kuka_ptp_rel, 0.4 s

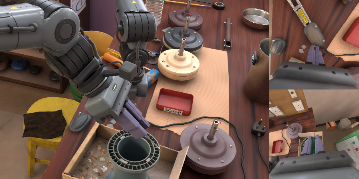R joints 109 53 -113 116 -55 -33 -33, 593 -258 267, 71 -2 -71, -2 -100 0, 13. L joints 81 4 -104 66 -72 -2 76, 520 9 46, 0 0 -100, 97 23 0, 4. Torso joints 487. Camera 642 -720 782, -11 74 -66, 97 23 9

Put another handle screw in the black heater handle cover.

R: GRIP(0.3)
L: PTP_REL {A1 1.00, A2 0.58, A3 1.20, A4 1.28, A5 -1.48, A6 0.11, A7 2.12}
L: GRIP(0.1)
